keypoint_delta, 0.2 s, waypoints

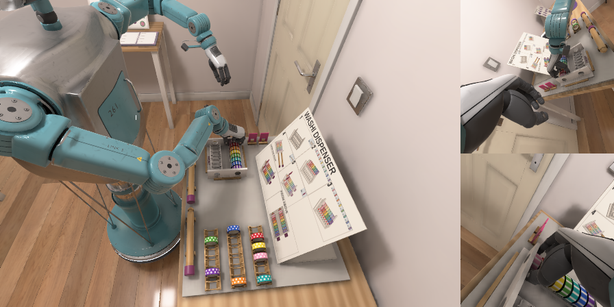R 41 714 638, -2 99 15, 100 0 9, 23, tips 15 21 124, 15 73 125, 6 45 63. L -19 545 837, 17 99 2, -64 9 76, 16, tips 16 -31 124, 24 -62 125, 6 -62 125. Base. Camera 760, 3 78 63, 100 -4 0

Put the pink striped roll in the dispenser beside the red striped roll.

R500500499496500501505500502t500499500i500502500m500499500 L500500500497501504503500497t500500500i500500500m500500500 B500500500
